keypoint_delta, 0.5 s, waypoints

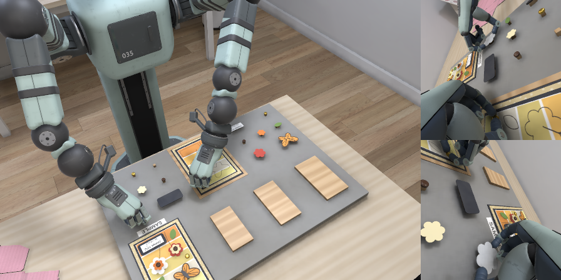R -215 694 406, 0 100 0, 87 0 -49, 22, tips 14 15 90, 14 62 91, 5 36 63, -8 34 56. L -56 696 507, 0 100 0, 49 0 87, 1, tips 14 -27 90, 16 -45 91, 5 -36 58, -8 -35 51. Base. Camera 1516, -4 73 68, 100 5 0

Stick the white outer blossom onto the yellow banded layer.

R500500499505501499497501503t499500500i500498500m500500497r500500497 L501504501502499504498499497t500501501i500499500m500500500r500500500 B500500500
